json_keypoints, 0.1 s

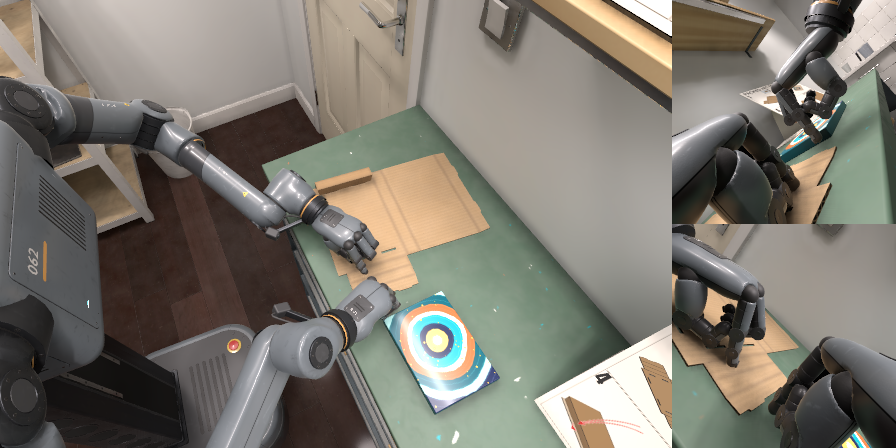R 531 -153 26, 33 11 -94, 87 36 35, 0, tips 24 44 81, 24 48 124, 6 44 75, -13 40 67. L 545 -64 12, 33 -55 -77, -39 66 -64, 0, tips 23 -44 81, 23 -47 124, 6 -44 75, -13 -40 67. Base. Camera 401 -412 756, 14 52 -84, 93 -36 -6
{"right": {"points": [491.8, -166.2, 138.1, 522.8, -156.6, 22.2, 540.1, -149.3, 29.2], "thumb": [23.8, 44.1, 80.5], "index": [23.6, 48.3, 124.2], "middle": [5.6, 43.9, 74.7], "ring": [-13.1, 40.3, 66.8]}, "left": {"points": [505.0, 1.8, 104.2, 541.3, -57.3, 5.7, 549.1, -70.5, 18.6], "thumb": [23.0, -43.5, 80.6], "index": [23.5, -47.1, 123.7], "middle": [5.6, -43.6, 74.9], "ring": [-13.1, -40.3, 67.2]}, "base": [0.0, 0.0, 0.000]}

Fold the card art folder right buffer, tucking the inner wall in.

{"right": {"points": [500.3, -165.7, 124.0, 525.3, -158.9, 6.4, 543.1, -151.8, 12.3], "thumb": [24.0, 44.6, 81.1], "index": [23.5, 47.7, 124.4], "middle": [5.6, 44.0, 74.8], "ring": [-13.1, 40.2, 67.3]}, "left": {"points": [508.6, 0.7, 85.8, 543.6, -55.7, -14.6, 551.7, -69.2, -2.3], "thumb": [23.1, -44.2, 80.8], "index": [22.7, -36.4, 119.6], "middle": [5.6, -43.4, 75.1], "ring": [-12.9, -39.9, 67.9]}, "base": [0.1, 0.0, -0.001]}
